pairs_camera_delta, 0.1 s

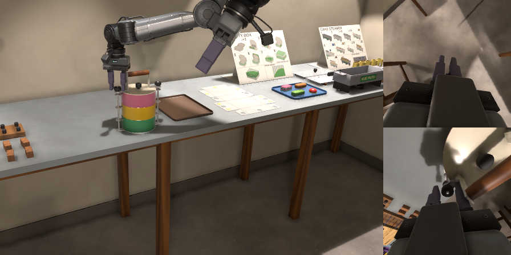R -290 -159 1514, -4 91 41, 100 8 -6, 36. L 27 -140 884, -55 82 13, 10 -9 99, 14. Base. Camera 1469, 4 -91 -41

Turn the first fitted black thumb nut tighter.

R: position x=+1 y=-21 z=-9 grip=+24 | L: position x=+0 y=+0 z=+0 | base forward=+0 left=+0 turn_left=+0.0
